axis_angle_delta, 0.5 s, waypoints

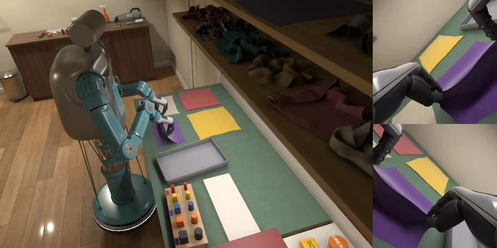R 368 -105 73, 1 0 -100, 100 6 1, 0, tips 15 31 123, 21 45 124, 3 44 124. L 366 91 73, 0 0 -100, -100 3 0, 0, tips 15 -33 124, 21 -46 124, 3 -45 125. Base. Camera 263 -1308 1033, 14 79 -60, 97 -22 -6

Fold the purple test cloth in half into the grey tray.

right position: 0.3 0.0 2.6; thumb: 0.2 2.3 -0.8; index: -0.2 -1.5 -0.8; middle: 0.2 -0.7 -0.4
left position: 0.3 -0.1 2.5; thumb: 0.3 -2.7 -1.0; index: -0.3 1.6 -0.8; middle: 0.2 0.7 -0.4
